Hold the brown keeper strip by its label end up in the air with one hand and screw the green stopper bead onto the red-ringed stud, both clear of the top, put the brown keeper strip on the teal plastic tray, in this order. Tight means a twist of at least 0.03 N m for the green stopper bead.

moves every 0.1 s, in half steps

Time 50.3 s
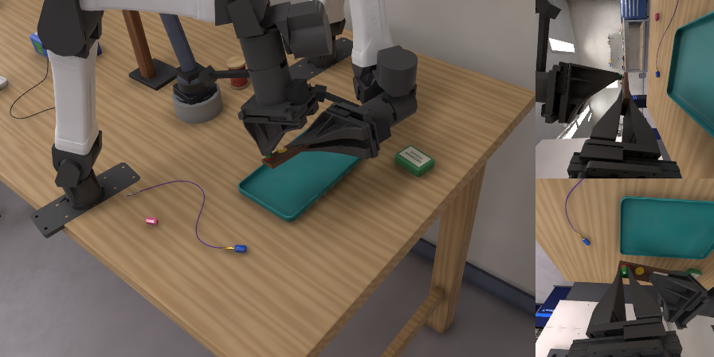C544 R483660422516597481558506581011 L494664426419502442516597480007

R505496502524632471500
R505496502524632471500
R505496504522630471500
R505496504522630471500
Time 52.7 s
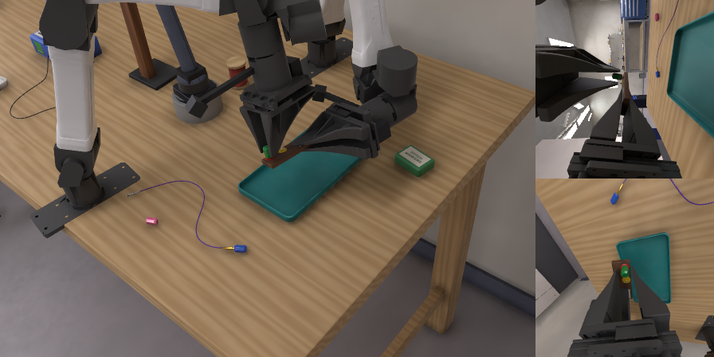C544 R484660423517597481426525562023 L494664426419502442516597480007

R500494500478370525500
R501498498478372525500
R501500498479388521487
R497500501493466506500
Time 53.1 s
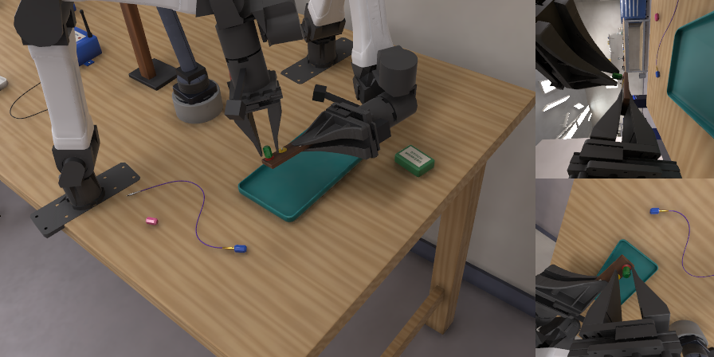C544 R484659422517597481402514484017 L494664426418502442516597480007

R500500504509554489500
R502498501519612478497
R502498501522628475500
R501498503523632473500
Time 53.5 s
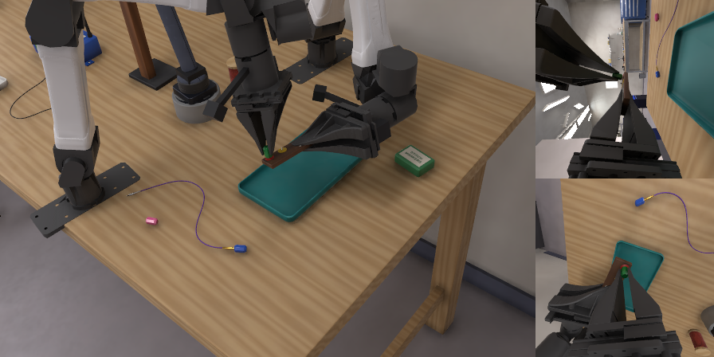C544 R483660422516597481410522537011 L494664426418502442516597480007

R503498503523630473500
R503498503523630473500
R503496503521630472500
R503494503522632471500
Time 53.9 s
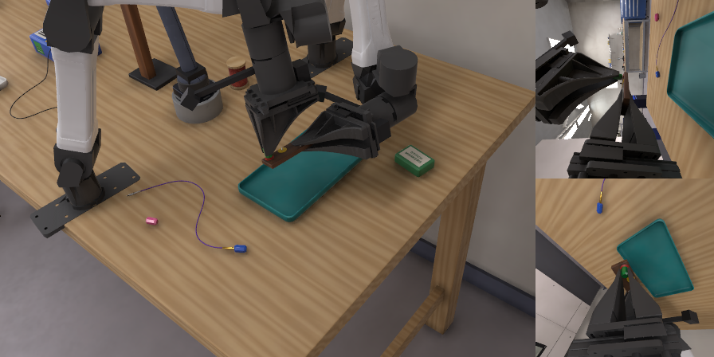C544 R483660422516597480474523594011 L494664426418502442516597480007

R503492503524632471500
R505494502524630471500
R505496502524630471500
R505496502522630471500
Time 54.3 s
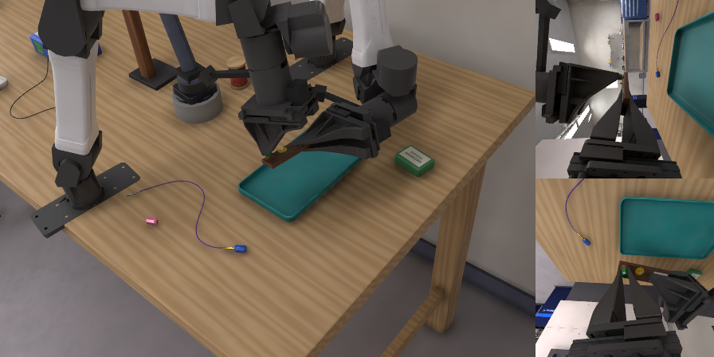C544 R483660422516597481558507581011 L494664426418502442516597480007

R505496502522632471500
R505494504524630471500
R505494502525630470500
R505494504523630469500
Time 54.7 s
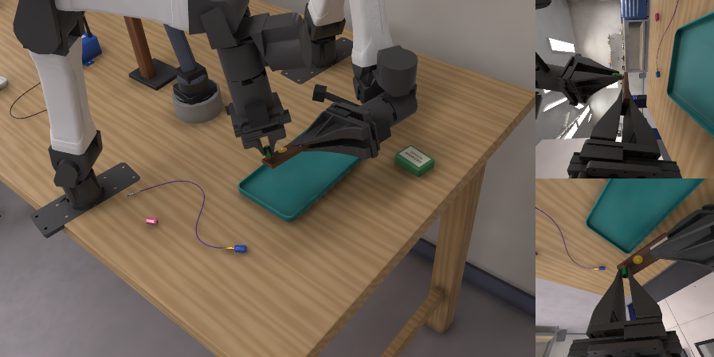C544 R483660422516597481599485507011 L494664426419502442516597480007

R505494504521620472500
R504496502515582481500
hold
R504494502502510495500
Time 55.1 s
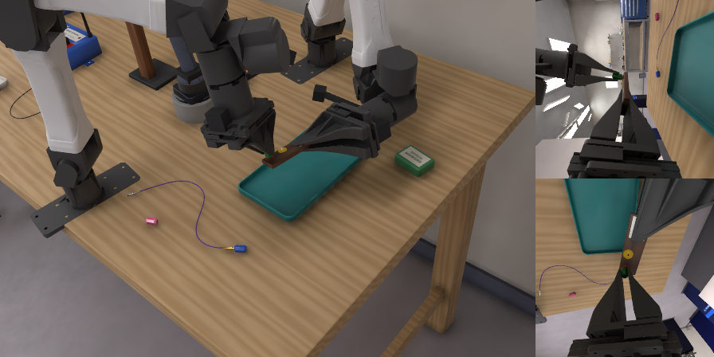C544 R484660423516597480585476452011 L494664426419502442516597480007

hold
hold
R503496503492452507512
R502496501485404518500
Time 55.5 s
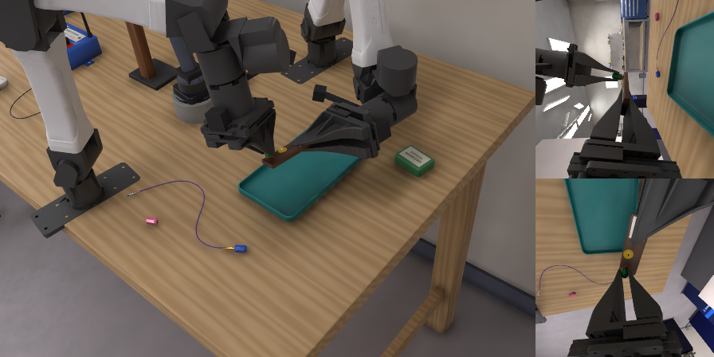C544 R483660422516597480588477459022 L494664426419502442516597480007

R503496503480374524500
R502500501478370525500
R499502497477368527500
R500502500477368527500
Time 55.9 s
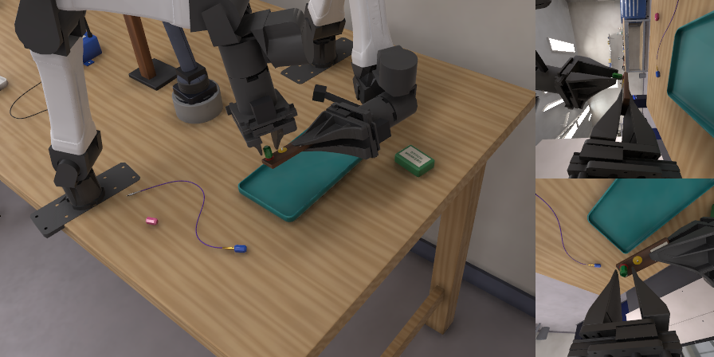C544 R484659423517597481591492542023 L494664426419502442516597480007

R502500501477368527500
R502500501477370527500
R503502499477368527500
R503502499477370527500
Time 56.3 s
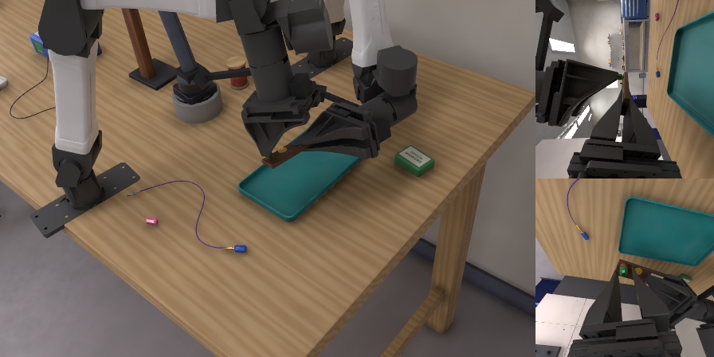C544 R484659423517597481526514595023 L494664426419502442516597480007

R503500499477368527500
R502496501475370526500
R500500500475368526500
R499498502475368526500
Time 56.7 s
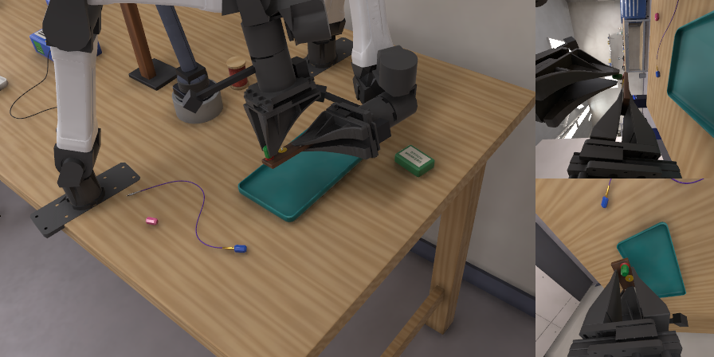C544 R484660423517597481443526578023 L494664426419502442516597480007

R500496500478370525500
R500496500478370525500
R499498497478372525500
R499500497479386521487
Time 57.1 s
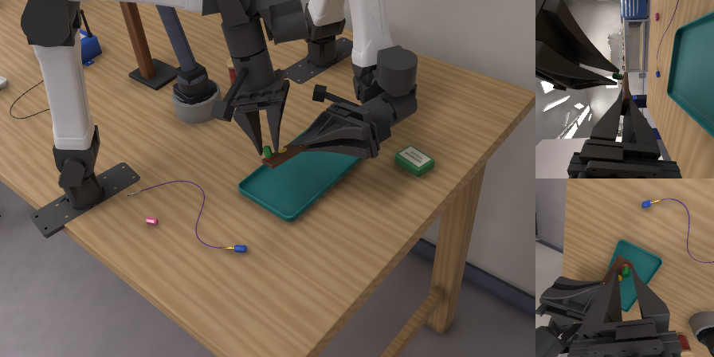C544 R484659423517597481402518502023 L494664426419502442516597480007

R499500502493466506500
R500498504509554489500
R502498501519612478497
R502498501522628475500
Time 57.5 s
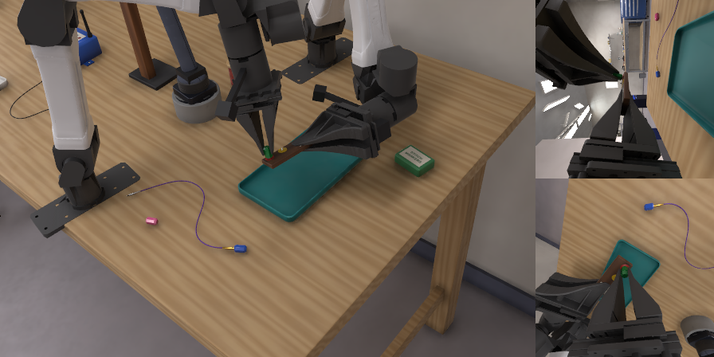C544 R484660422516597481403519516011 L494664426418502442516597480007

R501498503523630473500
R503498503523632473500
R503498503523630473500
R503496503523630473500
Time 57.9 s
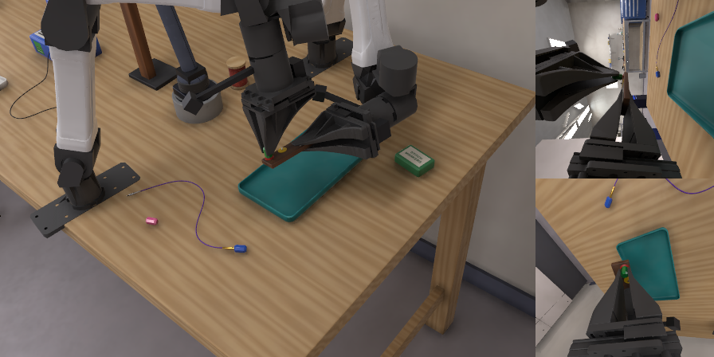C544 R483660422516597481454525586011 L494664426418502442516597480007

R503494503523630473500
R503492503524630471500
R504494502522630471500
R505496502524630471500
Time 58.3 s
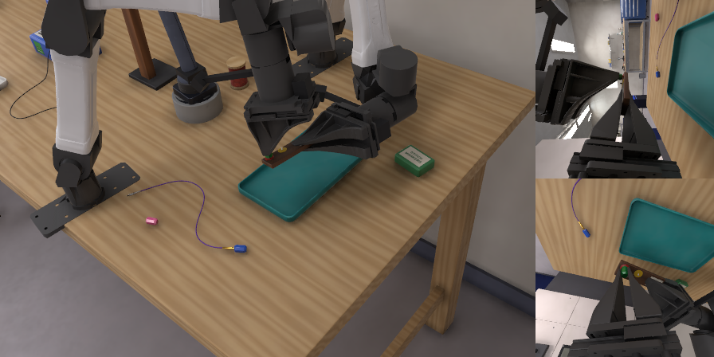C544 R483660422516597480539512591011 L494664426418502442516597480007

R505496504524630471500
R505496504524630471500
R505496504522630471500
R505496504523632469500
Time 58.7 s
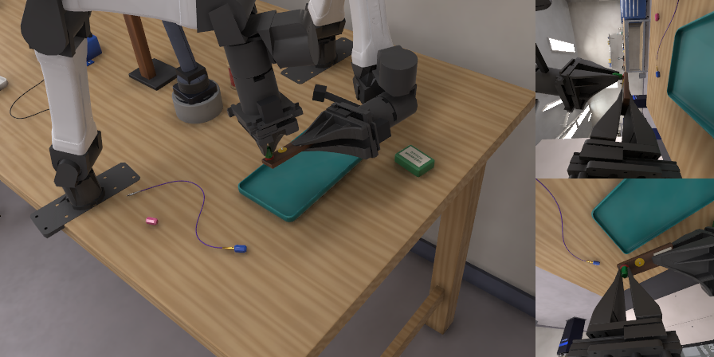C544 R483660422516597480595491530011 L494664426418502442516597480007

R506496505525632470500
R506496505522622471500
R505496504515580481500
R504496502508536488500
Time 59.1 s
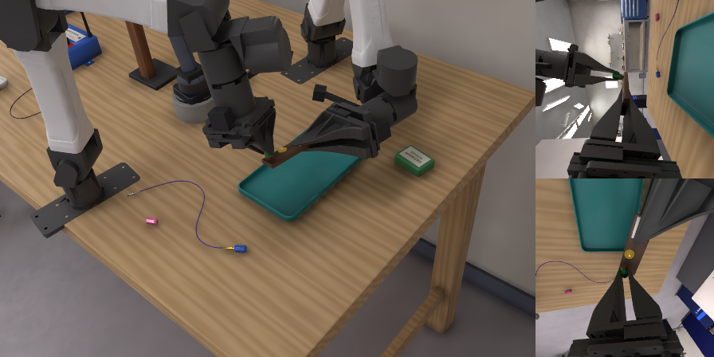C544 R483660423516597480586477455011 L494664426418502442516597480007

hold
hold
R504496502494452508512
R504496502485404518500
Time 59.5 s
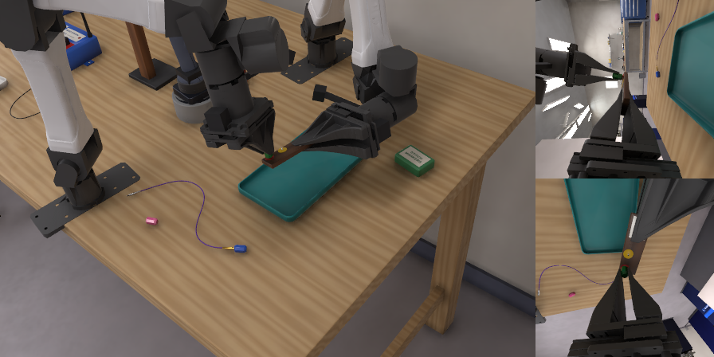C544 R483660423516597480588477459020 L494664426418502442516597480007

R504496502480374524500
R501498503477370527500
R500500500479370528500
R501502503479368528500
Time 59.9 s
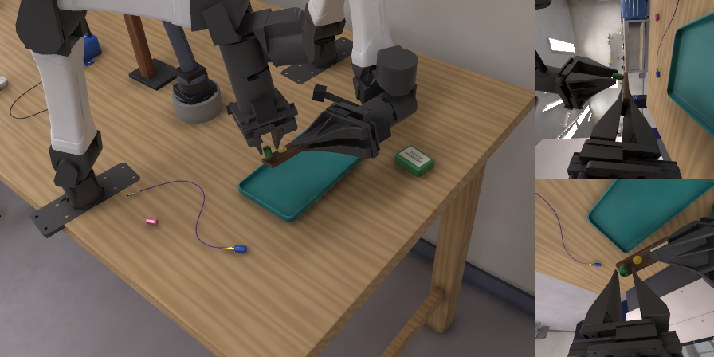C544 R484659423517597480590493542023 L494664426419502442516597480007

R500502500479370528500
R502500501477370527500
R503500499477368527500
R503502499478368525500
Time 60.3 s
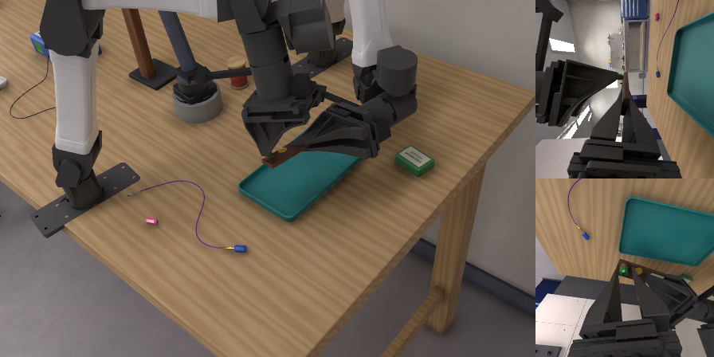C544 R484659423517597481526515595023 L494664426418502442516597480007

R503500499478370525500
R503500499476370524500
R502498501475370526500
R499496502476370524500
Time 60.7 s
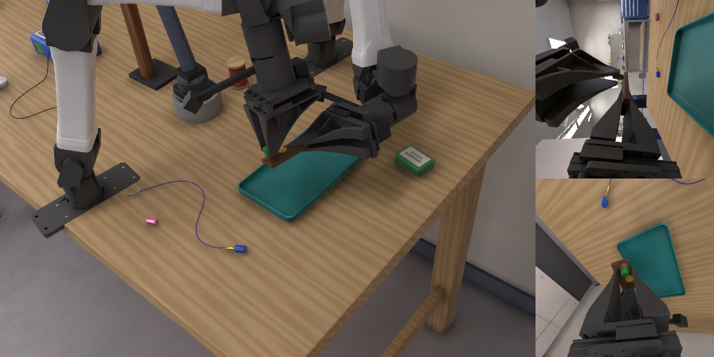C544 R484660423517597481442525578023 L494664426418502442516597480007

R500494500478370525500
R500496500478370525500
R501498498476370524500
R499500497479386521487
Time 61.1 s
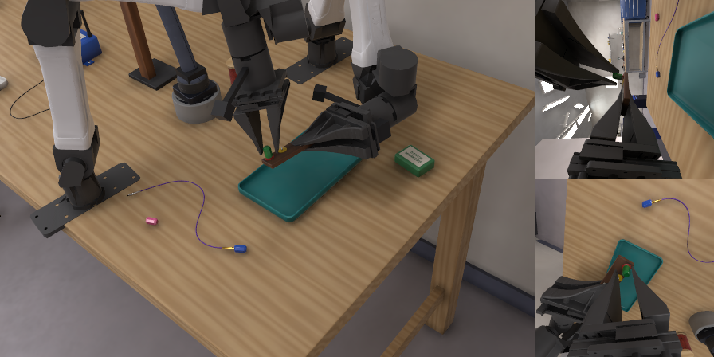C544 R484659423517597481402518502023 L494664426418502442516597480007

R498500499492466507500
R500500504509554491500
R503498499519612478497
R503498499522628475500
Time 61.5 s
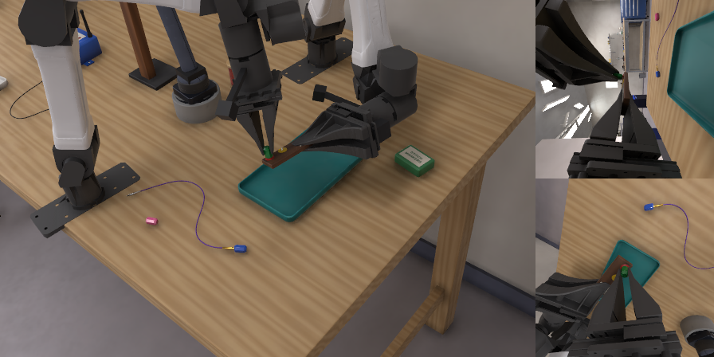C544 R484660422516597481403519516011 L494664426419502442516597480007

R503498503523632473500
R503498503521630472500
R503498503521630472500
R503496503524630471500
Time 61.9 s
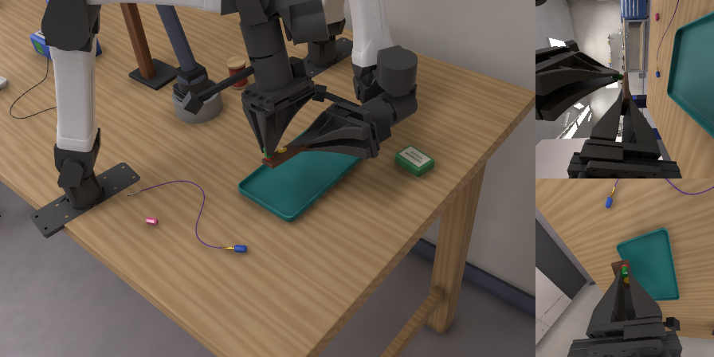C544 R483660422516597480454525585011 L494664426419502442516597480007

R503494503524630471500
R505492504524632471500
R505492504524632471500
R505494502524632471500
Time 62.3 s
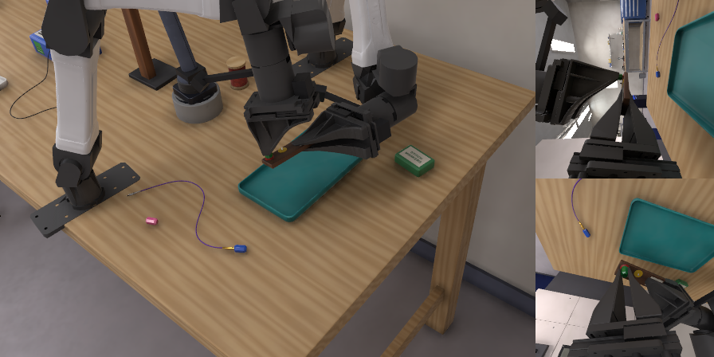C544 R483660422516597481539512591011 L494664426418502442516597480007

R505496502522630471500
R505494502522630471500
R505494504523632469500
R505496504525632470500
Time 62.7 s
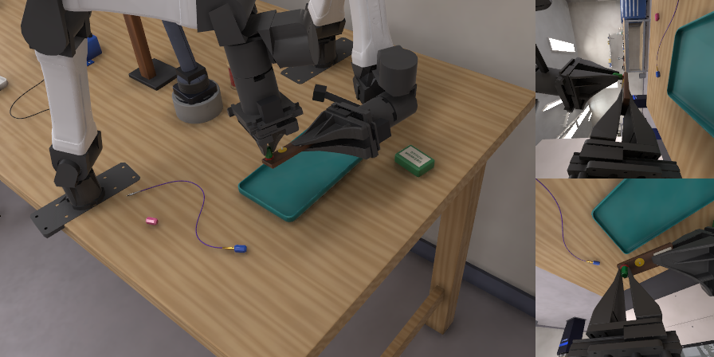C544 R483660422516597480595491529011 L494664426419502442516597480007

R506494505523630469500
R506494505521620472500
R505494502515582481500
hold
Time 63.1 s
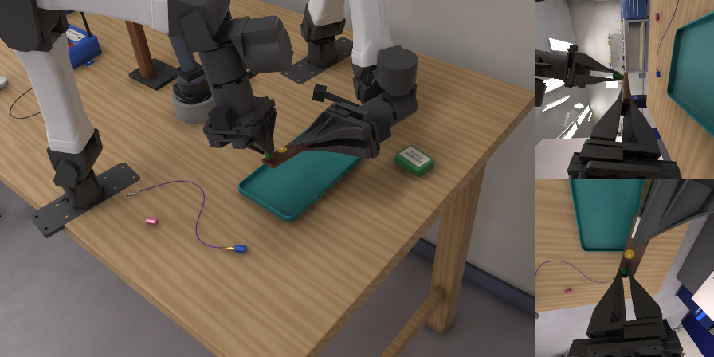C544 R484660423516597480586477455011 L494664426419502442516597480007

R505494502503510493500
hold
R505496504
hold
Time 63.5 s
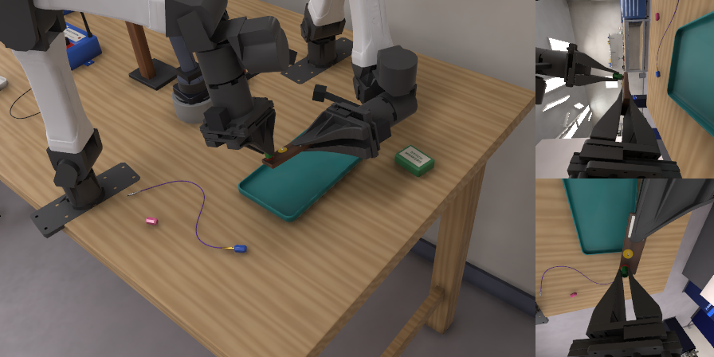C544 R484660422516597480584476451011 L494664426419502442516597480007

R505496504501492498512
R503496503495458506500
R505496504489418515500
R505498502484392521500
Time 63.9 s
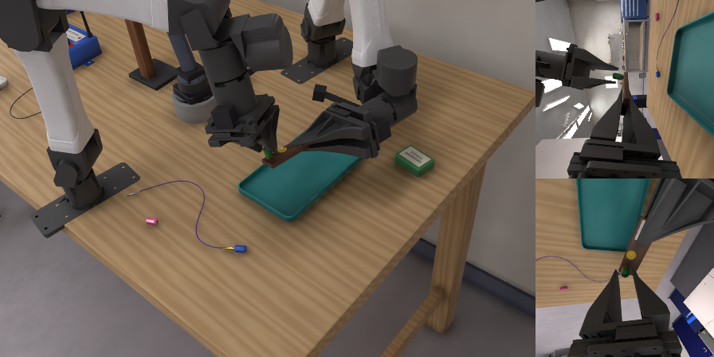C544 R484659423517597481594479475023 L494664426419502442516597480007

R502500501480384524500
R498502499480384524500
R500500500480384524500
R502500501480384524500
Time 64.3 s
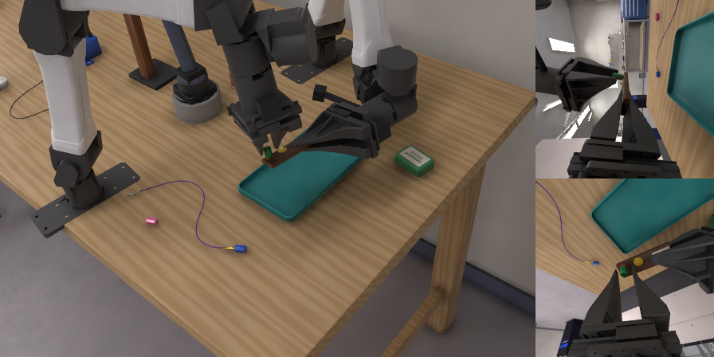C544 R484659423517597481587495549023 L494664426419502442516597480007

R502500501480384524500
R500500500480384524500
R503500499478384523500
R503500499479384521500
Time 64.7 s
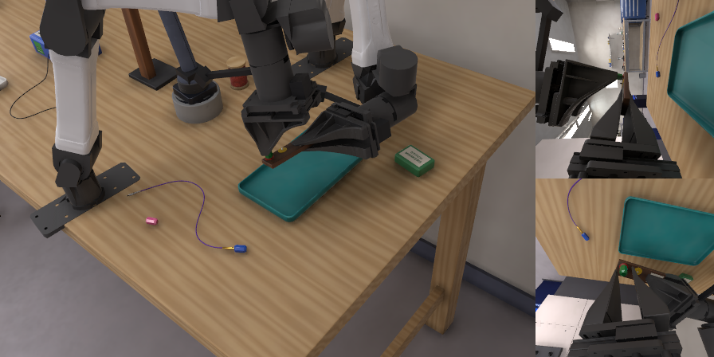C544 R484659423517597481529514595023 L494664426419502442516597480007

R503498499479384521500
R503500499479386521500
R500502500482400520487
R498500499496476505500
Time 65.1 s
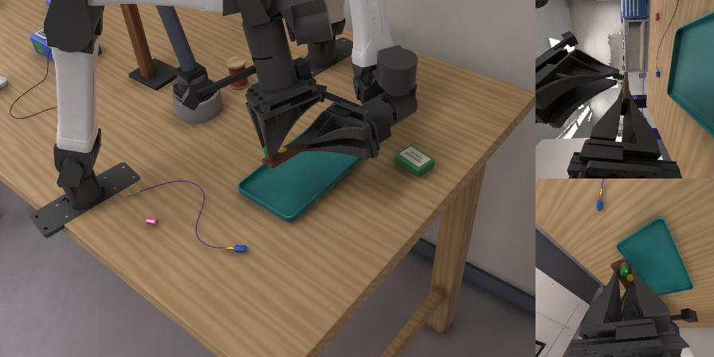C544 R484659423517597481456525586015 L494664426419502442516597480007

R498498499509560489500
R499498502519612478497
R499496502522628475500
R499496502523632473500
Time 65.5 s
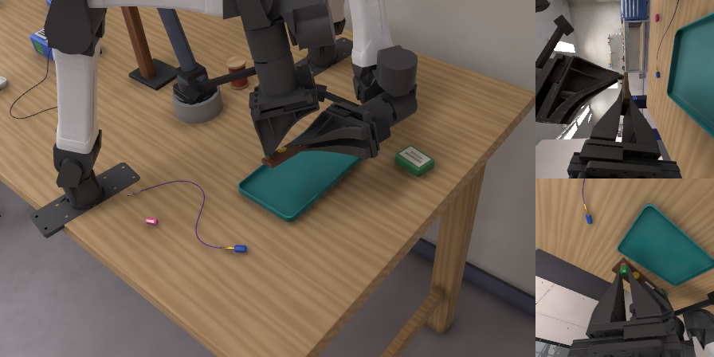C544 R484660422517597481510518598012 L494664426418502442516597480007

R501496503523632473500
R501496503524630471500
R503496503523622473500
R502496505517582482500
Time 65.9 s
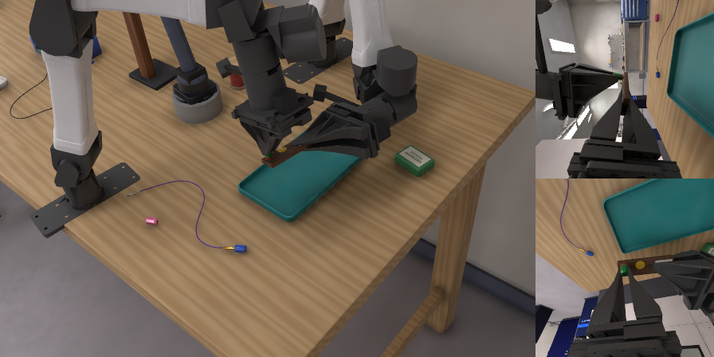C544 R484660422516597480582498558012 L494664426418502442516597480007

R504496506509538489500
R503496503
hold
R504496506504508495500
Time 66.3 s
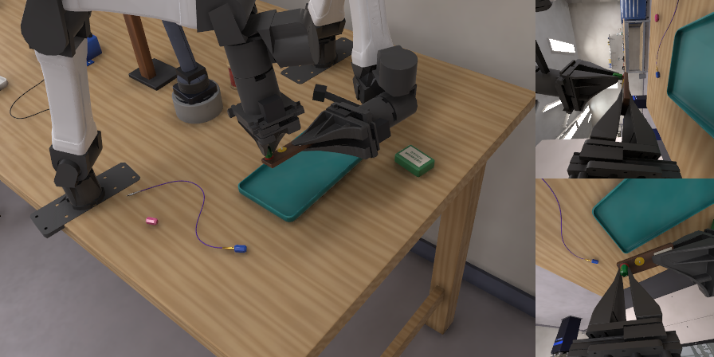C544 R484660422516597480590494543012 L494664426418502442516597480007

R504496506509538489500
R504496506514566484500
R504496506511558485500
R506496507
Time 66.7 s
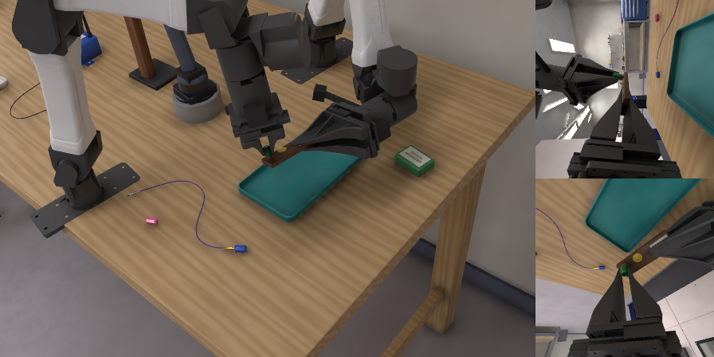C544 R483660422516597480598487514012 L494664426418502442516597480007

R506496505504508495500
hold
hold
R506494505509538489500
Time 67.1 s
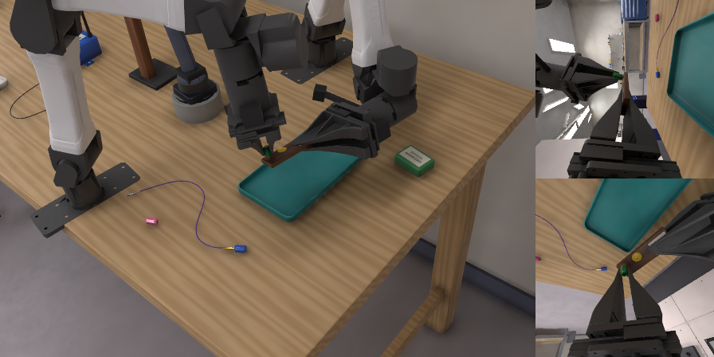C544 R483660422516597480598486511012 L494664426418502442516597480007

R505494504515570482500
R506496507513562482500
hold
hold
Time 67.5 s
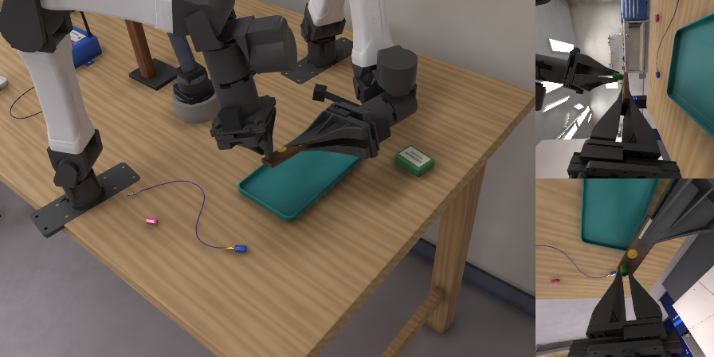C544 R483660422516597480595479478012 L494664426418502442516597480007

hold
hold
R506494505509538489500
R506494505515570482500
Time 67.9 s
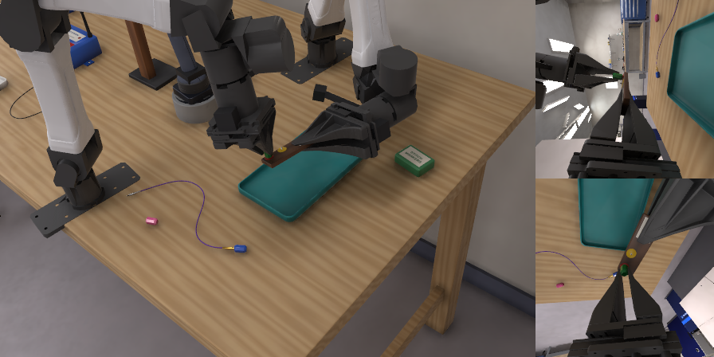C544 R483660422516597480591478464012 L494664426418502442516597480007

R507496503512562483500
R507496503507532490500
hold
hold
hold
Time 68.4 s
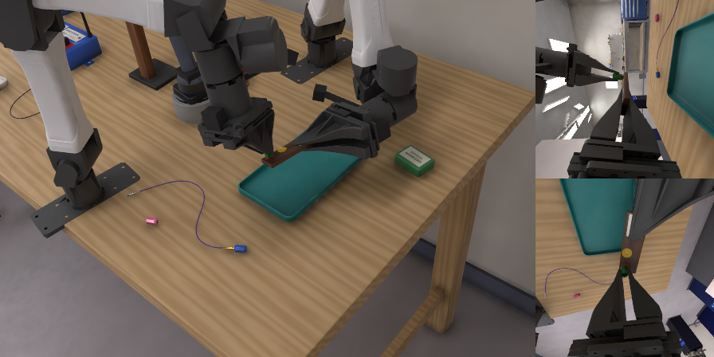C544 R483660423515597480581476447011 L494664426418502442516597480007

R506496501496462505512
R506496501490418513500
R507496503484388521500
R504498502481384522500
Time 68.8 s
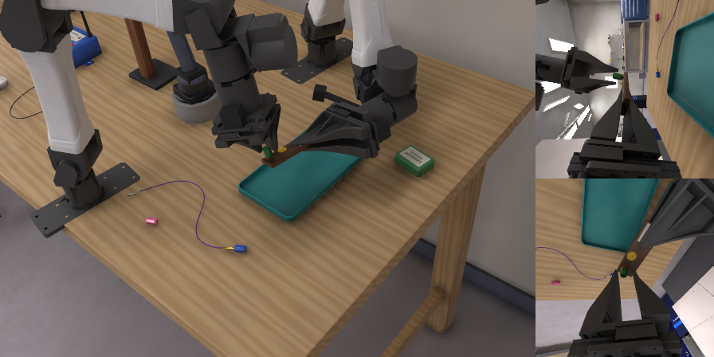C544 R484659423517597481597481488023 L494664426418502442516597480007

R501500498480384524500
R500500500480384524500
R501500503480382524500
R499500502480382524500
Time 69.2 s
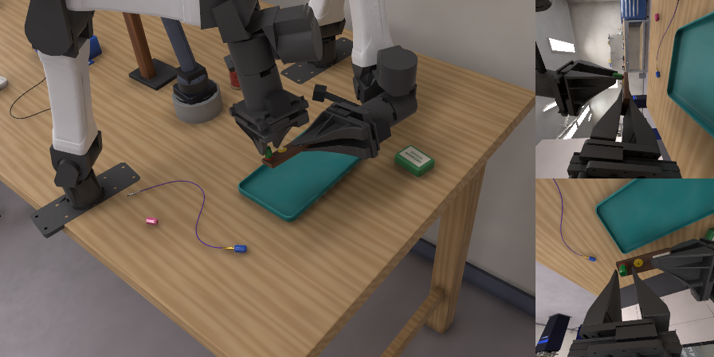C544 R484659423516597481579499561023 L494664426418502442516597480007

R500502500478382523500
R501500498478382523500
R503500499478384523500
R504498500479384521500
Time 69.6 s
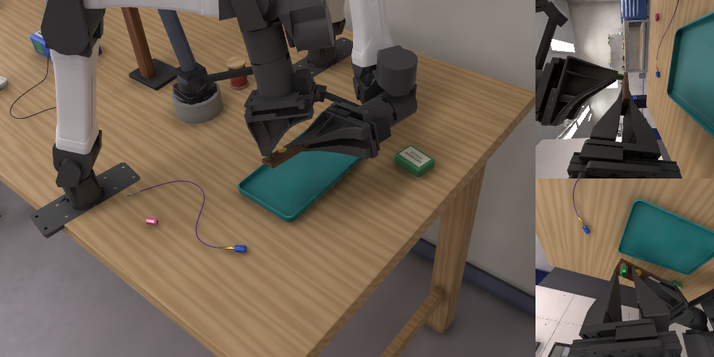C544 R484659423517597481513517598023 L494664426418502442516597480007

R504498500479384521500
R503500499478384523500
R498500499478384523500
R500498500479390521487
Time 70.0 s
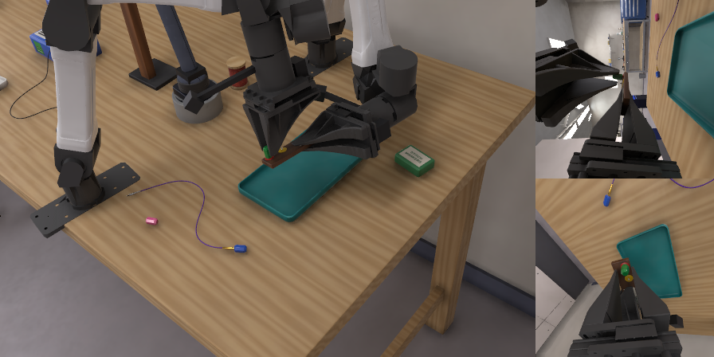C544 R484659423517597481440525576023 L494664426418502442516597480007

R500496500485424513500
hold
R502496501498490499497
hold
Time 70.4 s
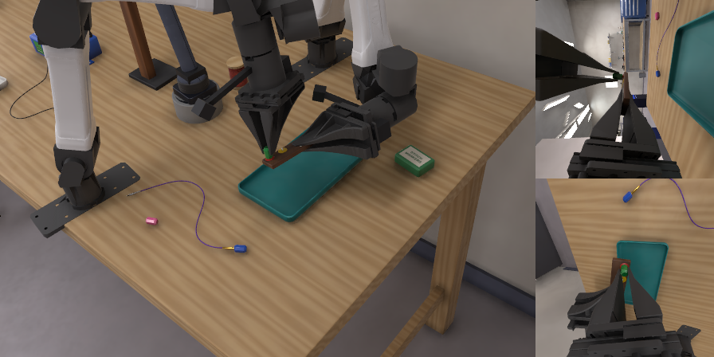C544 R484660423517597481417524550012 L494664426419502442516597480007

R502496501498498499500
R500496500501506498500
R500496500509546491500
R500496500516584483500
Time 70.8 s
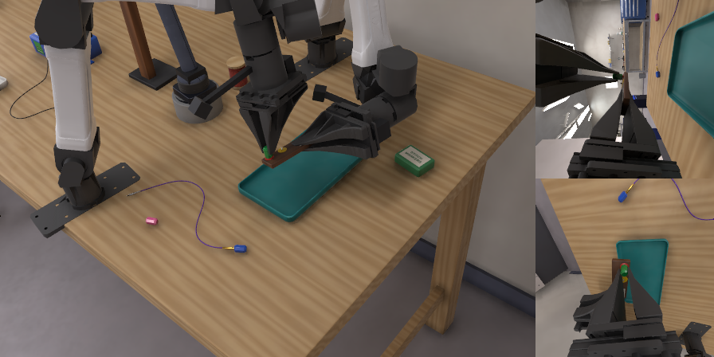C544 R484660423516597481428525565012 L494664426418502442516597480007

R500496500513574486500
R502496501
R504496502502512496500
hold
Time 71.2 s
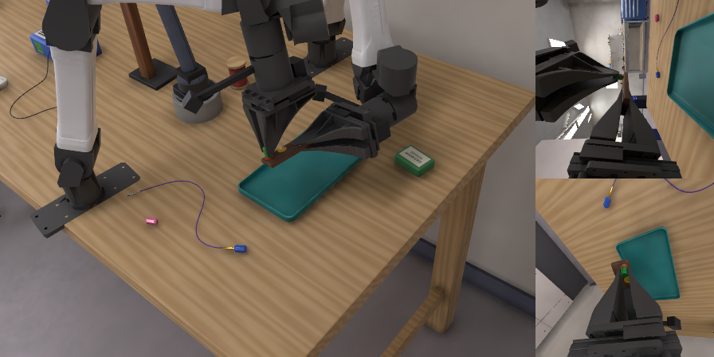C544 R484660423516597481446525581012 L494664426418502442516597480007

hold
R504496500502504496512
hold
hold
hold
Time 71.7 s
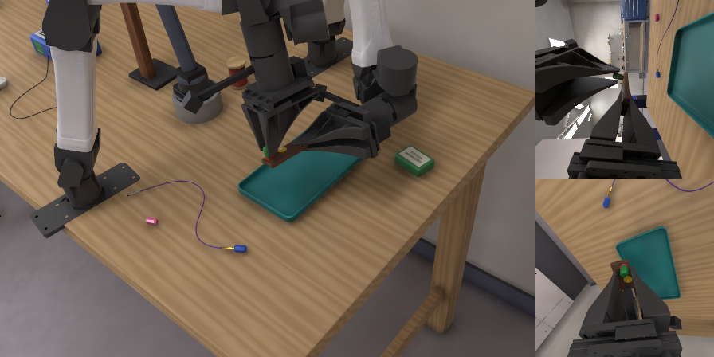C544 R484660423516597481447525581024 L494664426418502442516597480007

R509494504501498498522
R520490509498492499500
R524490509496490500500
R523494513497490503500
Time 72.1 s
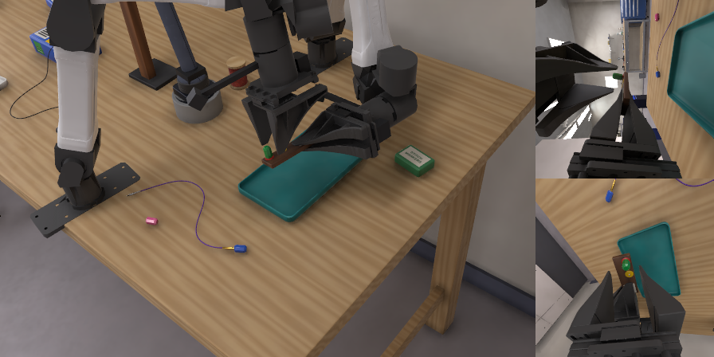C544 R486658424517597480444526579046 L494664426418502442516597480007

R515498511498492504500
R508498506
hold
hold
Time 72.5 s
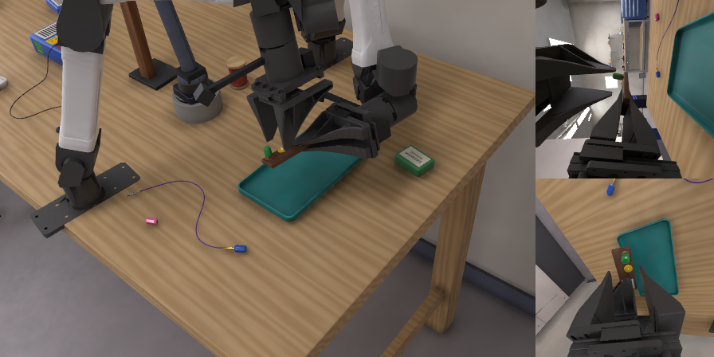C544 R488658425517597480441526577046 L494664426418502442516597480007

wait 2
R503510497501498498500
R503520493503500497500
R503526493
R502520492503500499460
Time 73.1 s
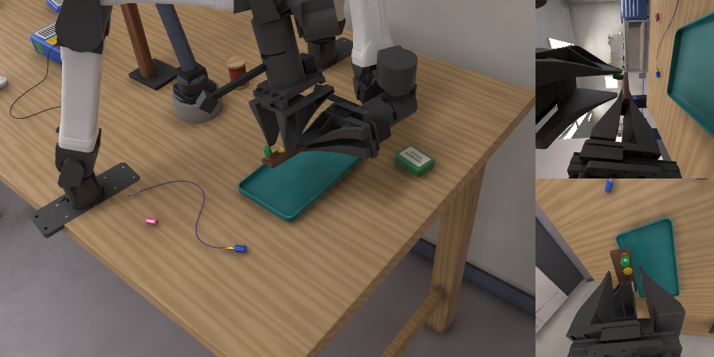C544 R489661424517597482442525577046 L494664426418502442516597480007

R501508494501500498460
R499504497501500498460
R498502499500500500490
R498500499500500500490
R497500497500500500490
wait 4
